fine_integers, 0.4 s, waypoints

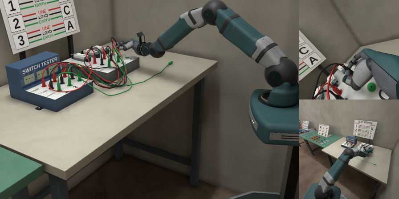R 751 -429 101, 98 6 -20, 6 -100 0, 2, tips 18 34 106, 19 56 108, 7 46 62. Base. Camera 374 1338 667, 11 -90 -43, -99 -12 -1
75104,-42931,10062,-24076,-716,-19645,182,1779,3414,10639,1904,5620,10828,675,4572,6155,0,0,0

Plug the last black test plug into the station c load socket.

75080,-43063,9468,-23945,-685,-19789,0,1795,4052,10402,2065,4724,10222,675,4556,6271,-1,0,-1
